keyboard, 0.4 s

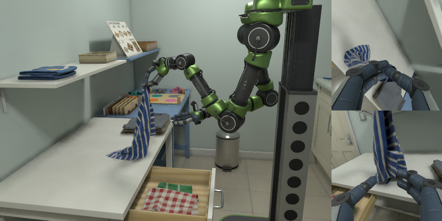R 37 484 1473, -98 18 -11, -12 0 99, 38, tips 0 -28 146, 12 27 147, -12 27 147. L -106 264 1444, -73 67 14, -41 -59 70, 0, tips 0 3 141, 12 -5 144, -12 -5 144. Base. Camera 1451, -1 28 96, 100 3 0

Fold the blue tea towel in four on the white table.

R> a8 f9 w12 i3 q8
